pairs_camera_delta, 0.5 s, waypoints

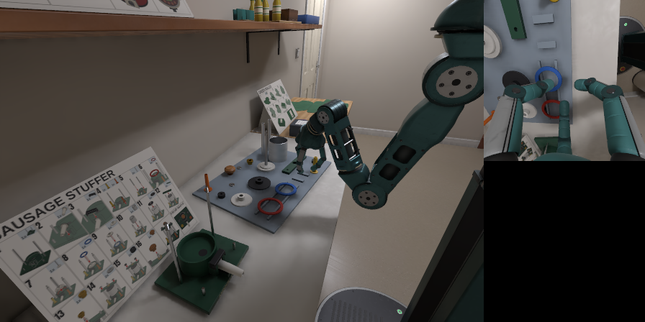R 231 19 854, -1 84 54, 34 51 -79, 39, tips 0 -28 153, 24 14 152, -24 14 153. Base. Camera 1414, -5 -88 -47

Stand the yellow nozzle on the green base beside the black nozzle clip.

position x=+79 y=-75 z=+118 rotation rx=-3.4 ry=+15.9 rz=+6.1 grip=+1 thumb thumb_x=+0 thumb_y=+0 thumb_z=+0 index index_x=+0 index_y=+0 index_z=+0 middle middle_x=+0 middle_y=+0 middle_z=+0 | base forward=+0 left=+0 turn_left=+0.0
